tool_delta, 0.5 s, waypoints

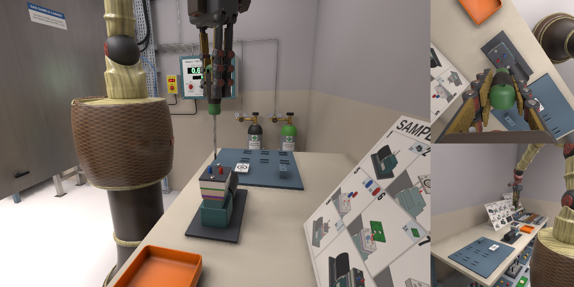R -2 12 457, -1 100 1, -65 -1 76, 30. Camera 336, -1 28 96, 100 3 0

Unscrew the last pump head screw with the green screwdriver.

R521483506501500615470
